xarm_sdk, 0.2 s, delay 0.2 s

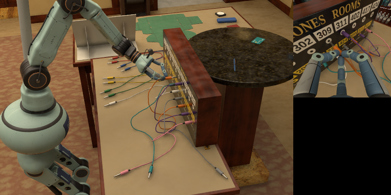R 560 -21 189, 70 -51 -50, -71 -48 -50, 6, tips 0 -16 147, 8 1 144, -9 2 145. Base. Camera 280 -1403 1085, 11 80 -58, 98 -17 -4
arm.set_servo_cartesian([560.0, -20.6, 189.3, -134.6, -44.9, -91.5])
arm.set_gripper_position(38)
arm.move_thumb(0.0, -16.2, 147.0)
arm.move_index(8.5, 1.4, 144.4)
arm.move_middle(-8.6, 1.5, 144.6)
base.move(0.0, 0.0, 0.0)

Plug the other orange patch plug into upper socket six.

arm.set_servo_cartesian([580.1, -19.7, 190.3, -134.7, -44.9, -91.2])
arm.set_gripper_position(0)
arm.move_thumb(0.0, -14.9, 146.6)
arm.move_index(-4.7, -1.2, 137.2)
arm.move_middle(5.4, -1.1, 137.1)
base.move(0.1, 0.0, 0.0)
